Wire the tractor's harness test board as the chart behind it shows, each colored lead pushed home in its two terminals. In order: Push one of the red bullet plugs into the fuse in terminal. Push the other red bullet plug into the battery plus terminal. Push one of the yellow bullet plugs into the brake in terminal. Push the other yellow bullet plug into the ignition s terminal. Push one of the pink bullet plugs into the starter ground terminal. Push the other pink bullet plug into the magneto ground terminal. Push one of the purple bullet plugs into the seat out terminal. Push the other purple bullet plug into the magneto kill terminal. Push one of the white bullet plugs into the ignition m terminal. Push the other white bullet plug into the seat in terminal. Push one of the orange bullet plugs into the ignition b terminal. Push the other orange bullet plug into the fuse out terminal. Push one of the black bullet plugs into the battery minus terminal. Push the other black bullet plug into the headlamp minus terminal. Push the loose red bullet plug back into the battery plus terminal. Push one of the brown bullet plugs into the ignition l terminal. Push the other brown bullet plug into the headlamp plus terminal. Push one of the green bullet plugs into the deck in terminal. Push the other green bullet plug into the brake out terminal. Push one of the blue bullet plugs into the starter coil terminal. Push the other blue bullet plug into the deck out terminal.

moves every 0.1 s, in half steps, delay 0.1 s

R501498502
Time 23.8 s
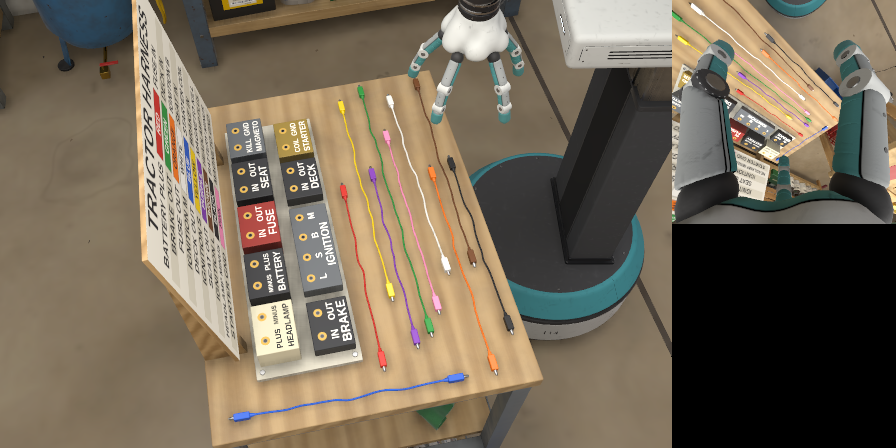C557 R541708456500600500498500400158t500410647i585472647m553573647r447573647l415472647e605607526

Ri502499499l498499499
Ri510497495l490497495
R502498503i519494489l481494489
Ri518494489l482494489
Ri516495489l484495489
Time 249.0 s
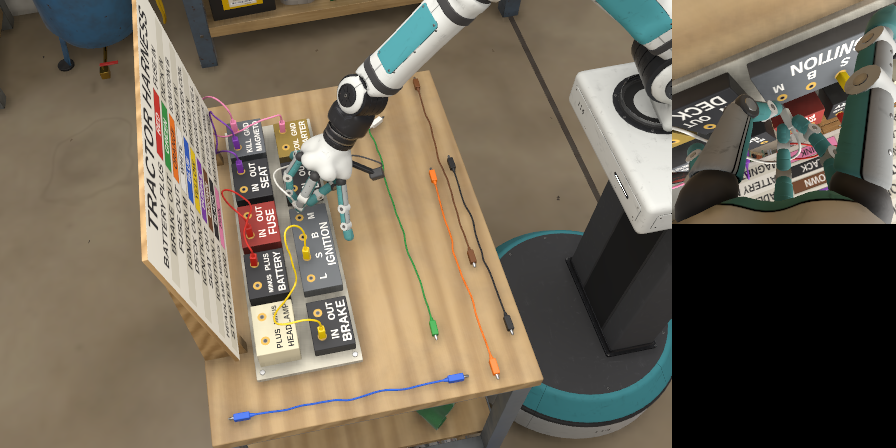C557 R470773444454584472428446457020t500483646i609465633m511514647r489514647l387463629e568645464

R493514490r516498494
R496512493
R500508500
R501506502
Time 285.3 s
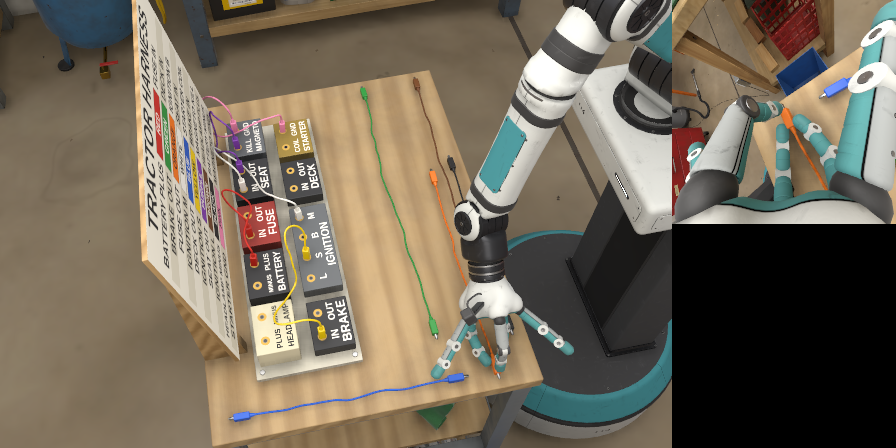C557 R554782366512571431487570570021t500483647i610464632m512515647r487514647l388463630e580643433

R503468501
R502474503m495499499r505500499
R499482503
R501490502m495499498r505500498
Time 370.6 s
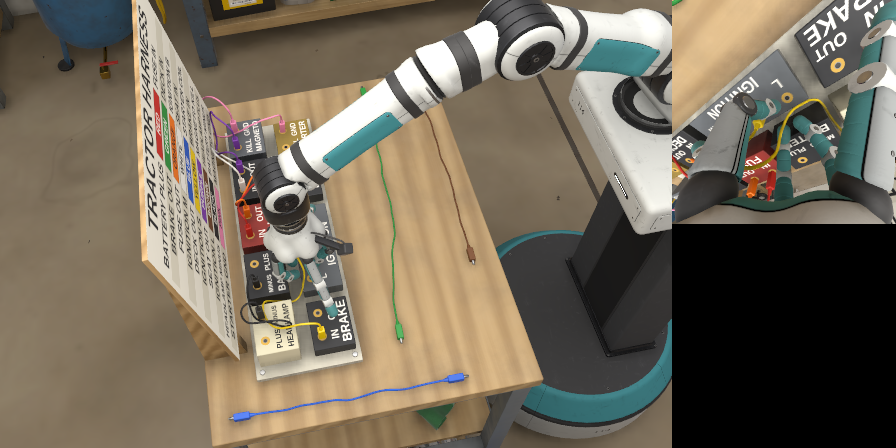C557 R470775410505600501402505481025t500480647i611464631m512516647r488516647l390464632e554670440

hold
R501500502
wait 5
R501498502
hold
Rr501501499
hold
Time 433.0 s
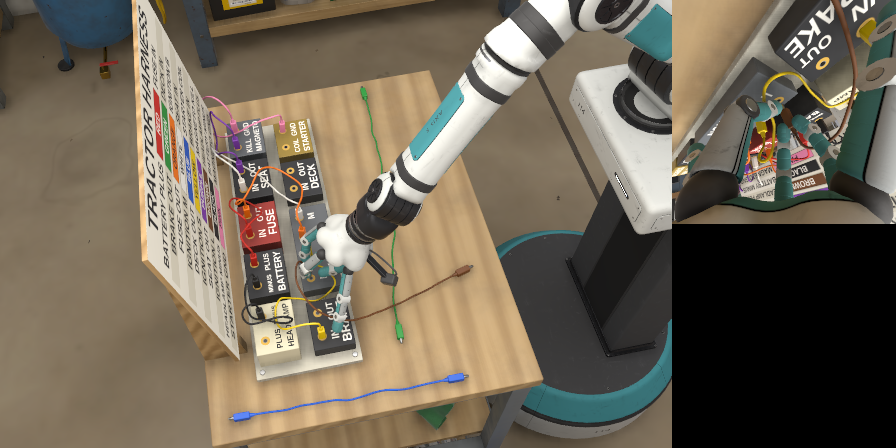C557 R476774407445583499417445499020t500482647i613463629m511515647r489514647l387463629e573647439

hold
hold
R501500504r522496489
R499504506
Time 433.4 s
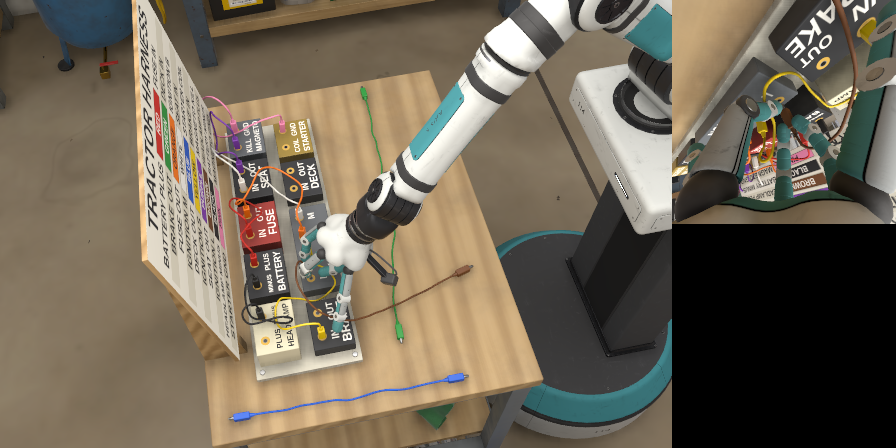C557 R476774407445583499417445499020t500482647i613463629m511514647r489514647l387463629e573647439

R498508504m477497490
R499508503
R502506503
R504504502
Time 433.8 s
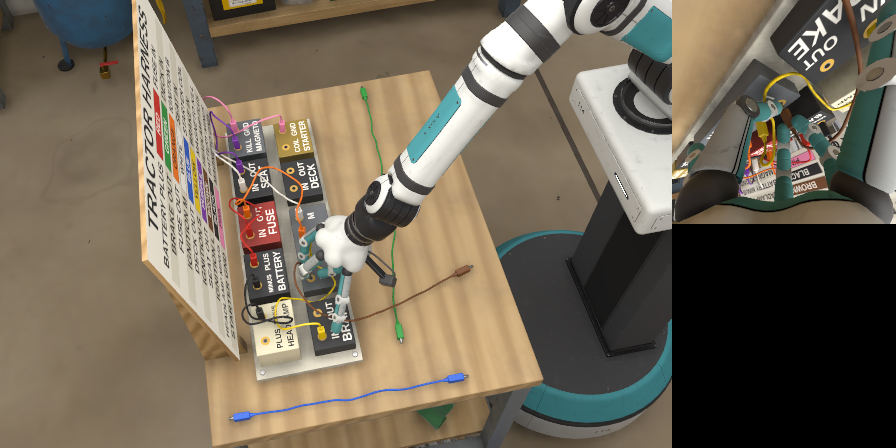C557 R475776407445583499417445499020t500482647i613463629m511514647r489514646l387463629e572648439

R507504503
R508504504
R506502506501500494500r523496490
R503502505501500487500
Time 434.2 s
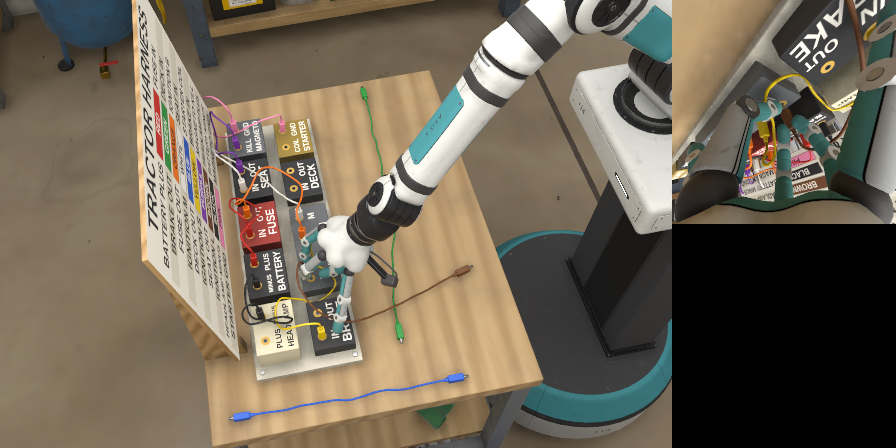C557 R476776408446584499416446499020t500482647i613463629m511515647r489514646l387463629e572648439

R501498504500500483500
R502498503500500483500
R505498504502500477500
R505496504500500471500
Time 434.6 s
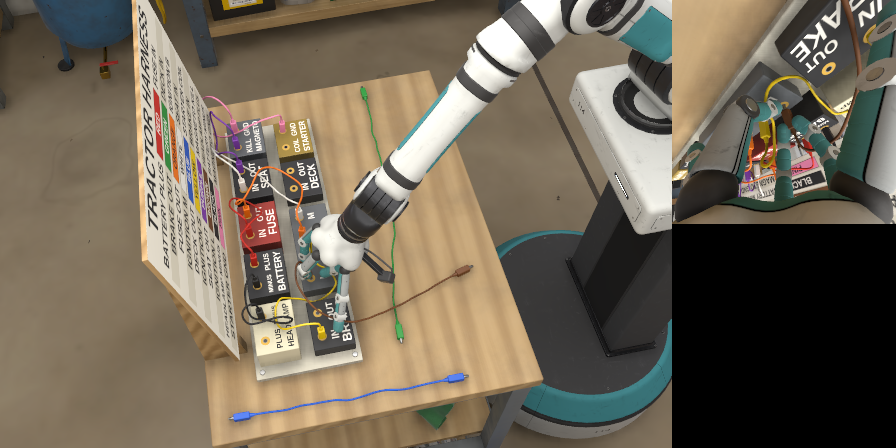C557 R476776408458591500409458498021t500482647i613463629m511516647r489515647l387464629e570649440

R504496502500500468500m477495489r523496489
R502496503501500466500m477494489
R504496502501500466500r524495489
R504498502499500467500m477493489
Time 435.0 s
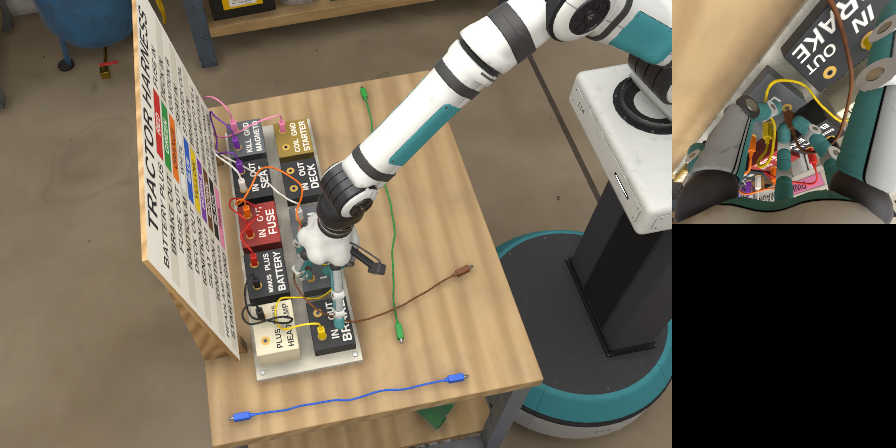C557 R477775408480598500402480498021t500482647i613463629m511516647r489515647l387464629e566653440

R504498502500500476500
Rm476492488
hold
Rm476491488
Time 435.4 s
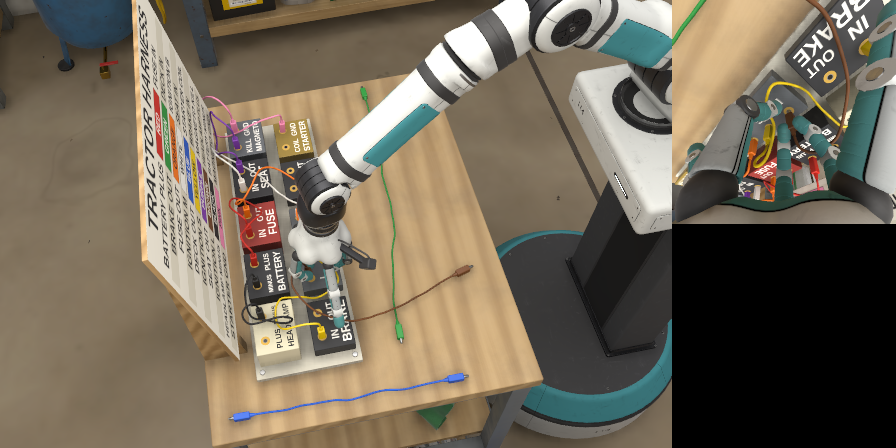C557 R477774407491600500400491498021t500482647i613463629m511517647r489515647l387464629e563657440

Rm476491487r524495488
hold
R503504505m476490487
hold
R505506504m476490486
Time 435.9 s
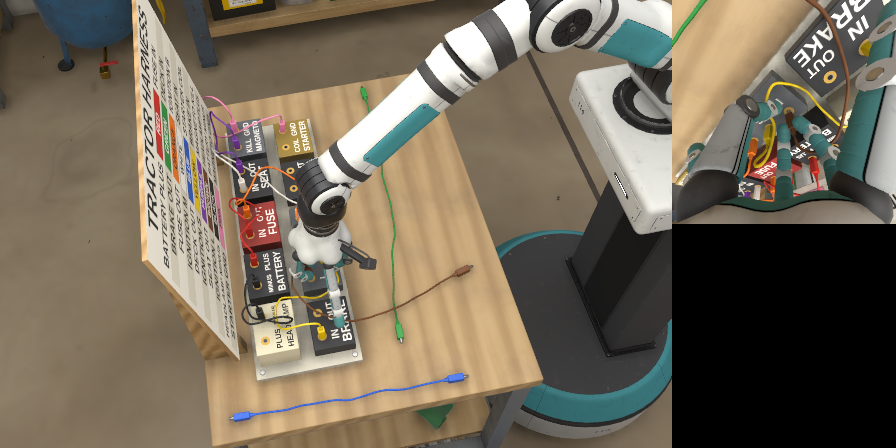C557 R477774407490600500400490498021t500482647i613463629m511516647r489514647l387464629e563657440

R505506504501500497500m476489486
R505508504
Rm476489486
R505508504
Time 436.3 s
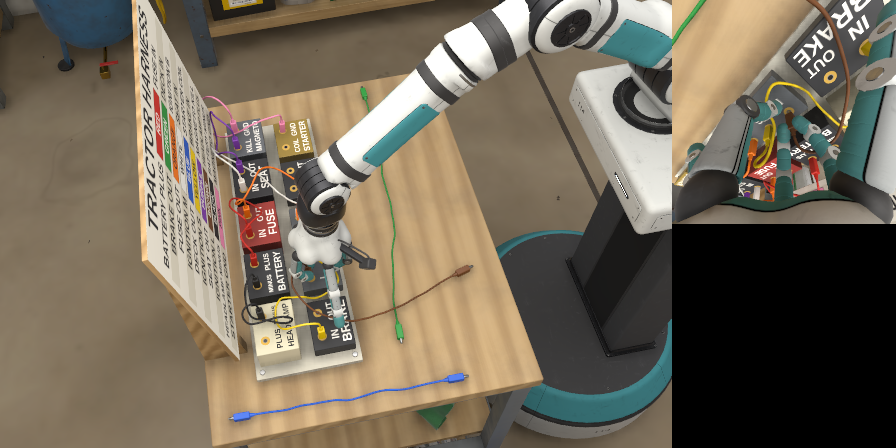C557 R477775407491600500400491498020t500482647i613463629m511516647r489514646l387464629e562657440

R505508504
hold
R505508504m476489486
Rm476489485
hold
Rm476489485
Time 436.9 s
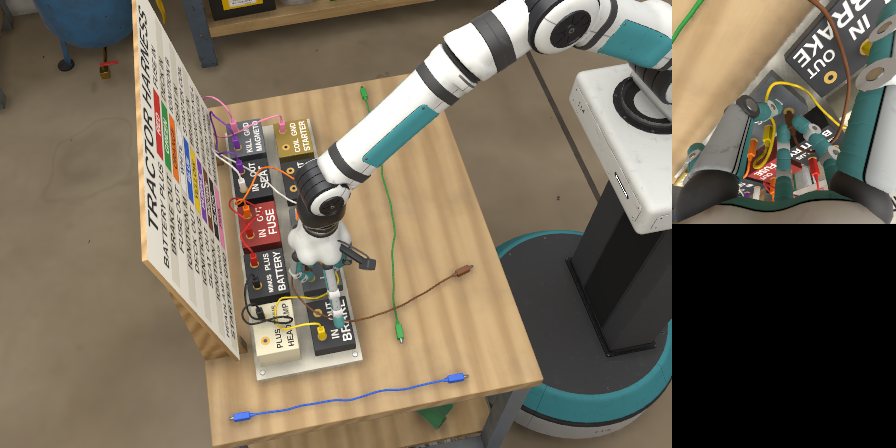C557 R477775407491600500400491498019t500482647i613463629m511515647r489513646l387464629e562657440

Rm476489485r525496489
R505510504r525497489
R508512504
R508512504
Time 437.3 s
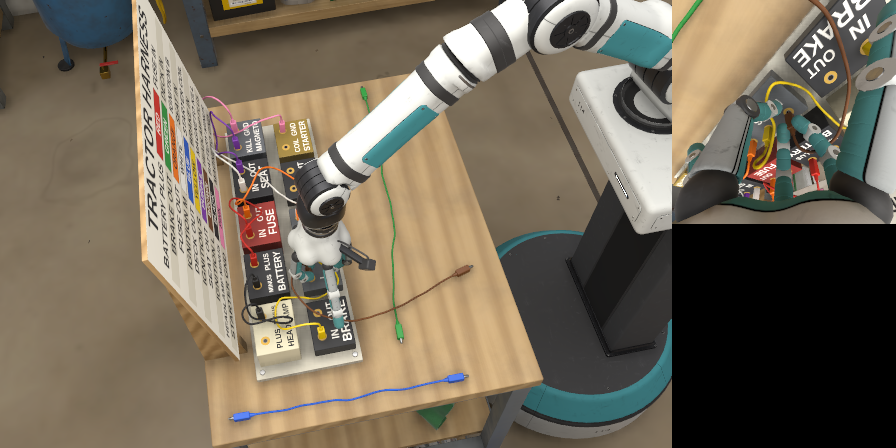C557 R477775407490600500400490498019t500482647i613463629m511514646r489513646l387464629e562657440

R507514503
Rm475490486
R507514503r525498490
R508516504
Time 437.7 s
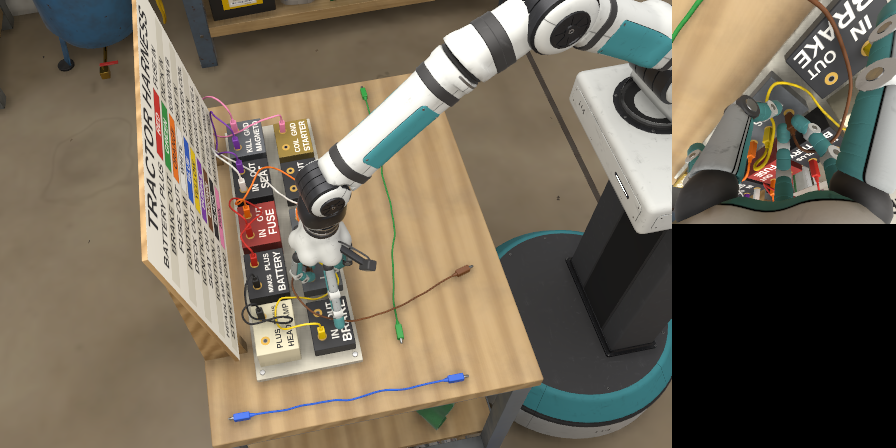C557 R477776407490600500400490498018t500482647i613463629m511513646r489513646l387464629e562657440

hold
Rm474492487
R505510504
Rm474493487
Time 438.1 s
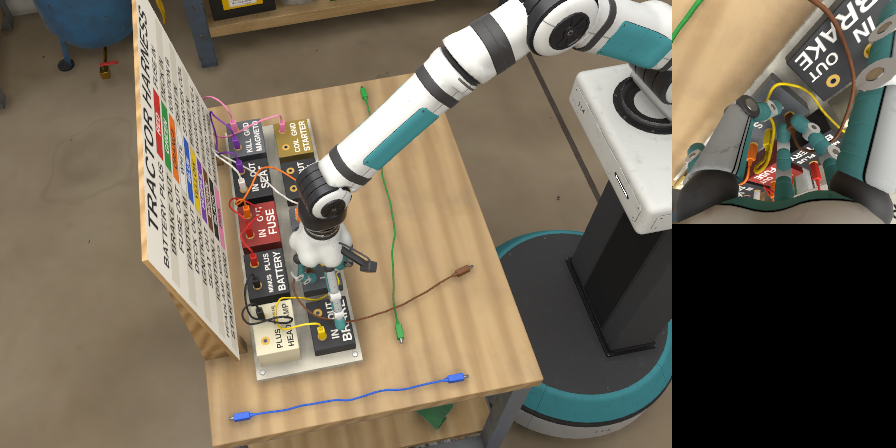C557 R477777407491600500400491498018t500483647i613463629m511512646r489514647l387464629e562658440

Rr526498490
hold
Rm474494487r526498490
R505510504
hold
Rm474495487
R505504504
R505496504
R505492504m474495487r526498489
R505492504m474495487
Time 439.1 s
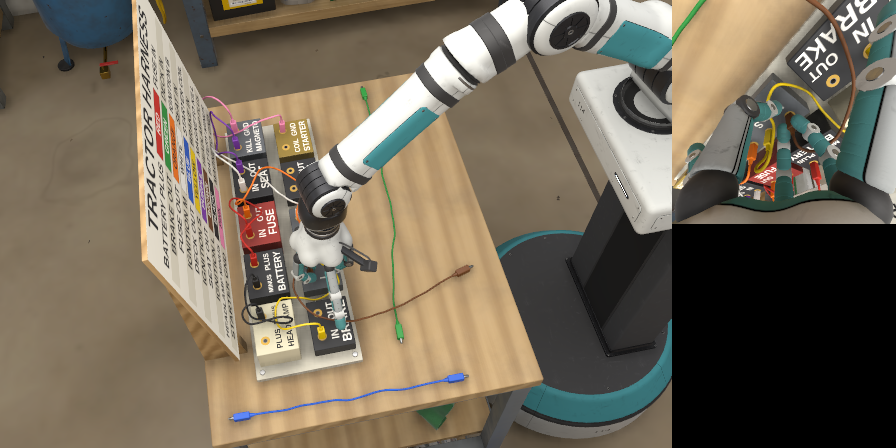C557 R478776407491600500400491498020t500483647i613463629m511514647r489515647l387464629e562657440

R502492503
R502492503
Rr526496488
Rm473494485r526496487
Rt500501500r526495487
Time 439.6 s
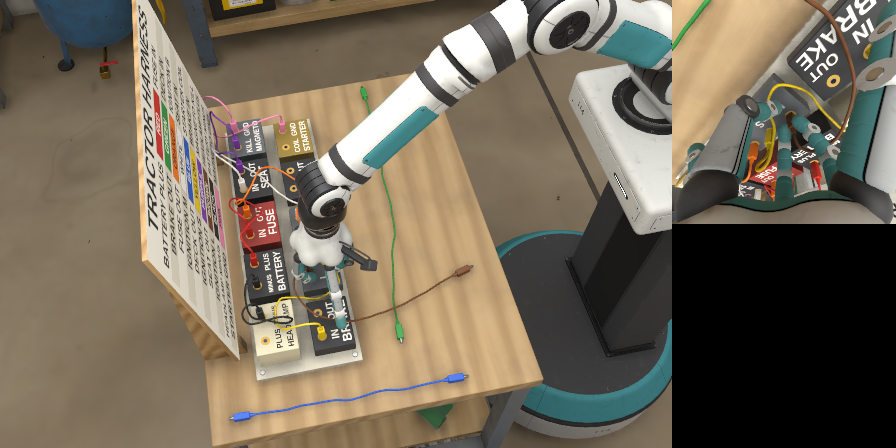C557 R478776407492600500400492498021t500483647i613463629m511515648r489516648l387464629e562657440

R507498503t500497500m475496485r524497487
R514506503t500493500m477500486r522500487
R517508503t500490500m480503487r519504488
R517504503t500489500m483506488r516506489
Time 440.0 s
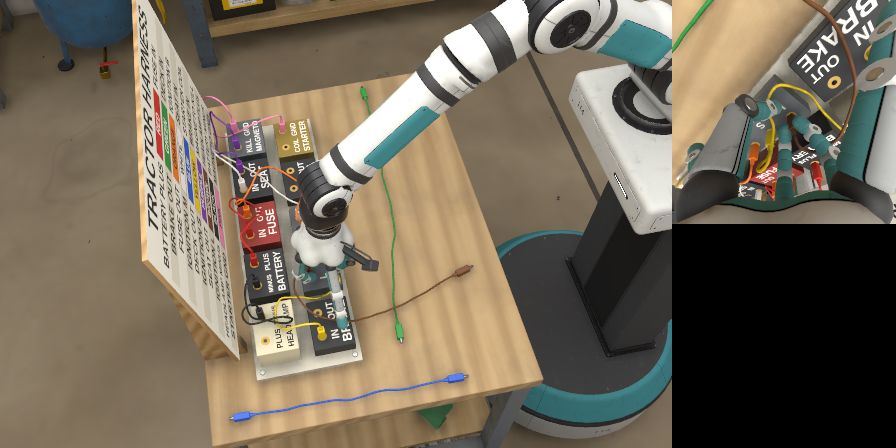C557 R479776407491600500400491498028t500479647i613463629m511518646r489520647l387464629e563656440

R514504503t500489500m486507489r512508490
R512502504t500486500m489509491r510510492
R511498502t500487500m489508493r509509494
R509496503t500489500m490506495r508506496
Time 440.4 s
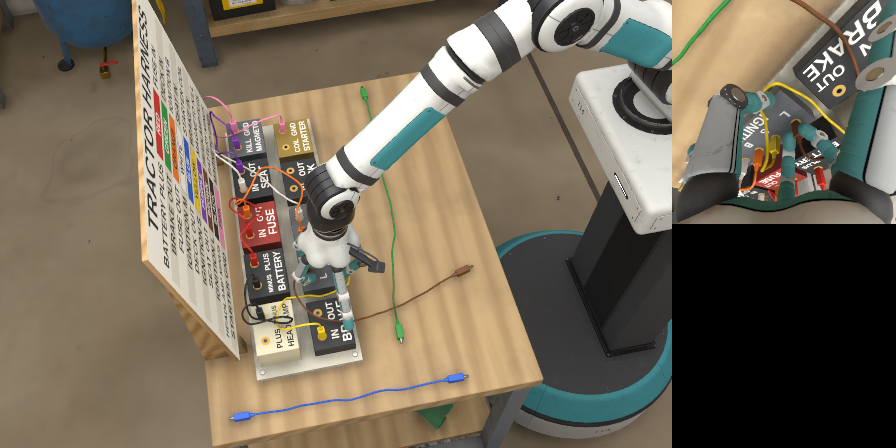C557 R481778408492600500400492498052t500465646i613463629m513530642r489532642l387464629e564656440

R509496503m491504497r506503498
R509498503m492502498r505501499
R509498503t500499500m493500500r504499500
R509498503m494499500r503497500
